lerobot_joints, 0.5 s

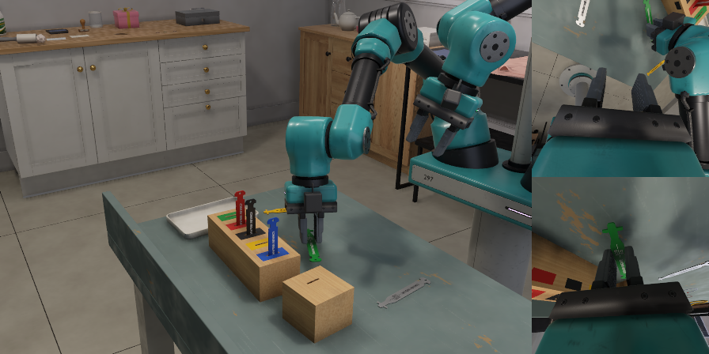R joints -22 63 65 -15 51 -26, 773 32 42, 10 17 -98, -83 55 1, 17. L joints -15 23 103 -17 39 -135, 633 174 242, 31 -23 -92, 31 -89 32, 42. Camera 1417 755 571, -55 -74 -39, -80 60 -1
{"right_j1.pos": -21.9, "right_j2.pos": 63.3, "right_j3.pos": 64.9, "right_j4.pos": -15.2, "right_j5.pos": 51.3, "right_j6.pos": -26.1, "right_grip.pos": 18, "left_j1.pos": -15.3, "left_j2.pos": 23.2, "left_j3.pos": 103.1, "left_j4.pos": -16.9, "left_j5.pos": 38.8, "left_j6.pos": -134.8, "left_grip.pos": 44}

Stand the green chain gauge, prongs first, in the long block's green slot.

{"right_j1.pos": -12.5, "right_j2.pos": 53.3, "right_j3.pos": 68.8, "right_j4.pos": 28.5, "right_j5.pos": 61.1, "right_j6.pos": -58.9, "right_grip.pos": 0, "left_j1.pos": -21.7, "left_j2.pos": 28.8, "left_j3.pos": 96.7, "left_j4.pos": -16.9, "left_j5.pos": 39.2, "left_j6.pos": -134.9, "left_grip.pos": 44}
